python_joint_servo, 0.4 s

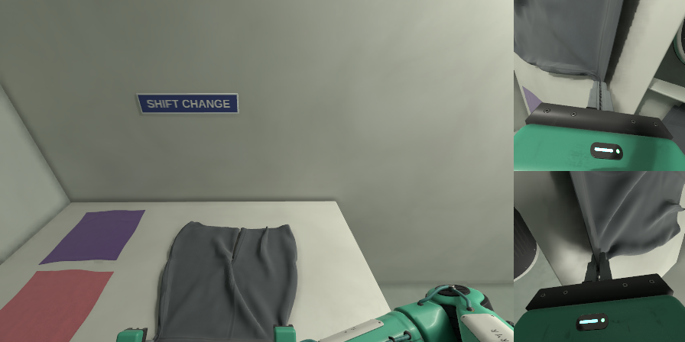R joints 52 28 -105 129 11 -98 15, 380 -61 840, 56 0 -83, 83 -1 56, 3. L joints 57 69 -113 138 3 -68 7, 372 285 839, 55 1 -84, -84 0 -55, 2. Torso joints 703. Base. Head 0 31. Camera 144 1 1516, 85 0 -52, 0 -100 0
right.servo_j([0.912, 0.488, -1.828, 2.260, 0.186, -1.710, 0.266])
right.gripper.move(0.003)
left.servo_j([0.995, 1.197, -1.966, 2.416, 0.045, -1.194, 0.124])
left.gripper.move(0.002)
torso.move(0.703)
base.move(0.000, 0.000, 0.000)
head.move(0.000, 0.549)

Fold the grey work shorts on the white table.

right.servo_j([0.902, 0.490, -1.831, 2.261, 0.191, -1.708, 0.269])
right.gripper.move(0.000)
left.servo_j([1.005, 1.195, -1.997, 2.413, 0.035, -1.188, 0.140])
left.gripper.move(0.000)
